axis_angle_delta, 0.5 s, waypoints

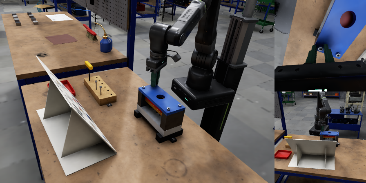R 459 174 162, 0 0 -100, 79 61 0, 19. Base. Camera 881 934 624, -35 -78 -51, -93 37 6

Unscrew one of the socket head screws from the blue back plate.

position: 0.0 0.0 0.0; rotation: 0.00 0.01 -1.00 69.0
base: 0.0 0.0 0.0
